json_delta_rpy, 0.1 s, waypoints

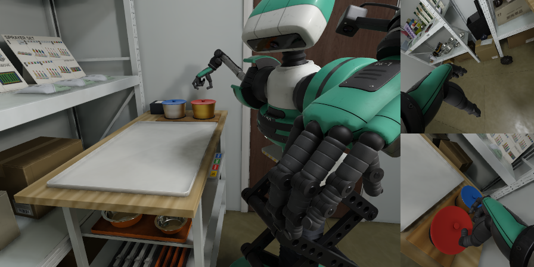R 96 -788 181, 3 0 -100, 96 -29 3, 27, tips 16 18 108, 16 76 109, 7 43 74, -10 40 66, -22 40 59. L 350 459 269, 0 0 -100, -100 0 0, 96, tips 15 12 123, 21 -106 124, 4 -106 125, -13 -107 122, -28 -104 102. Base. Camera 528 629 414, -26 -91 -32, -96 29 -4

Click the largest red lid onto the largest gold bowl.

{"right": {"position": {"x": -9.6, "y": 2.9, "z": 50.0}, "rotation": {"roll": 0.0, "pitch": 0.1, "yaw": 0.0}, "grip": 0.37, "thumb": {"thumb_x": -0.8, "thumb_y": -5.9, "thumb_z": 4.1}, "index": {"index_x": -0.9, "index_y": 5.2, "index_z": 4.0}, "middle": {"middle_x": 0.0, "middle_y": 0.2, "middle_z": -0.4}, "ring": {"ring_x": -0.1, "ring_y": 0.3, "ring_z": -0.5}, "little": {"little_x": 0.1, "little_y": 0.0, "little_z": 0.1}}, "left": {"position": {"x": 0.3, "y": 0.2, "z": -0.7}}, "base": {"forward": 0.0, "left": -0.2, "turn_left": 0.0}}
